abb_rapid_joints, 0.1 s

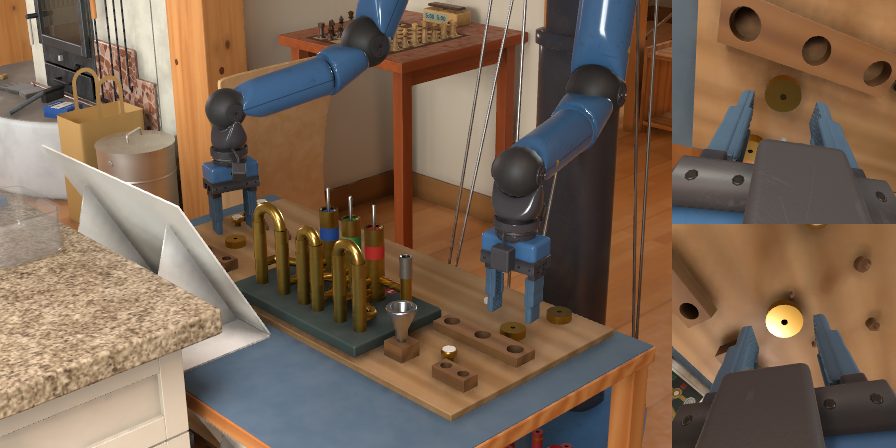R joints 8 20 63 0 -83 96, 545 -280 56, 0 0 -100, -97 24 0, 56. L joints 17 6 83 0 -89 -8, 454 327 60, 0 0 -100, 14 -99 0, 56. Torso joints 750. Base. Camera 1667 1336 829, -60 -71 -37, -75 66 -3
T_ROB_R: MoveAbsJ [7.9,20.1,62.6,0.1,-82.8,96.3], vmax, fine, tool0;
T_ROB_R: g_MoveTo 55.9;
T_ROB_L: MoveAbsJ [16.7,5.7,83.0,0.3,-88.5,-8.4], vmax, fine, tool0;
T_ROB_L: g_MoveTo 56.4;
Set_torso [750.3];
Set_base [0.0,0.0,0.0];

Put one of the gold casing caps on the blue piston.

T_ROB_R: MoveAbsJ [7.9,21.4,56.7,0.1,-78.3,96.2], vmax, fine, tool0;
T_ROB_L: MoveAbsJ [16.7,5.7,83.0,0.2,-88.5,-8.4], vmax, fine, tool0;
Set_base [-0.1,0.0,0.0];
